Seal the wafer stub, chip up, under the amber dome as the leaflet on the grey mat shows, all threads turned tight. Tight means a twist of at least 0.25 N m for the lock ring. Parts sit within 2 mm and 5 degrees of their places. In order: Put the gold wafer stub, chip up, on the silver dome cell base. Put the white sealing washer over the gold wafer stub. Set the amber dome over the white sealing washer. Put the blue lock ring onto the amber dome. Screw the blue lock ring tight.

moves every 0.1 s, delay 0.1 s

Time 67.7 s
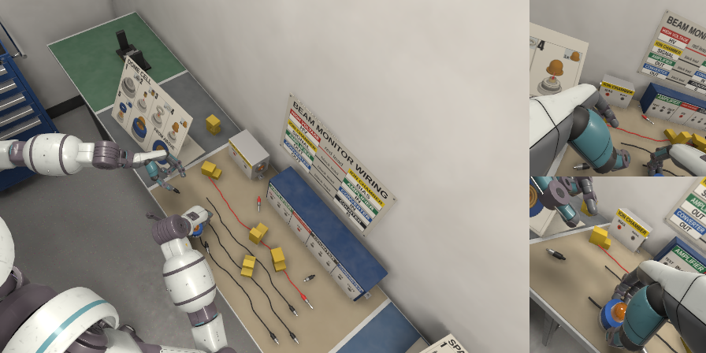C560 R460840392499600501569500572047t520522653i535590654m508589654e487824272 L440814426563563454441500419030t521476653i522408655m509446592e275783422

hold
R501506500499501499500
hold
Rt503519497i498491499m500492498
R501504501t501505500i500497500m500498500
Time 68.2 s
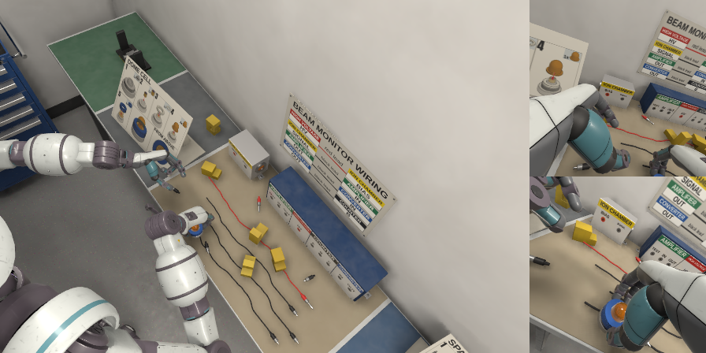C560 R460840392500600501579500561047t519523653i535590654m508589654e482827276 L440813426563563454441500419030t521476653i522408655m509446592e275783422

R501503501t500499500i500501500m500501500e503498501
R501501500
R500499500i500501500m500501500
R500497500t500500499i500501500m500501500
R499496499t500498500i500504500m500504500
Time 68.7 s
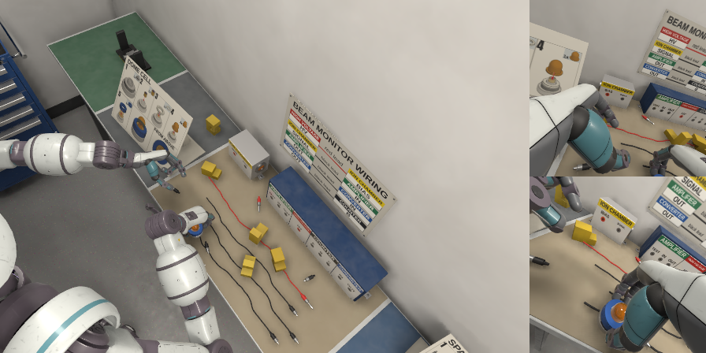C560 R460839392500600500579500561051t520520653i535591654m508591654e483827277 L440814426563563454441500419030t521476653i522408655m509446592e275783422

R498497498t500495500i500507500m500507500
R498499498500498500500t501496500i499506500
R499500499500489500500t502499500
R500500500500477500500
R502500499500464501500m501501500
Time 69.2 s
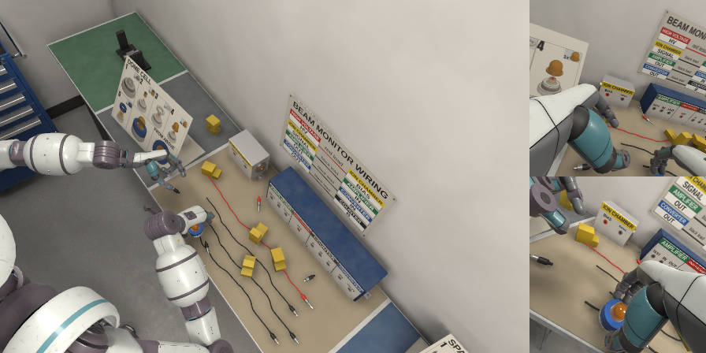C560 R459838391500600500575499566062t520516653i534598654m508598654e484825276 L440813426563563454441500419030t521476653i522408655m509446592e275783422

R502501499500455501500e545459468
R502500499500451501500
R502500500501451502500
R501500500501454503500
R501499501500456503500
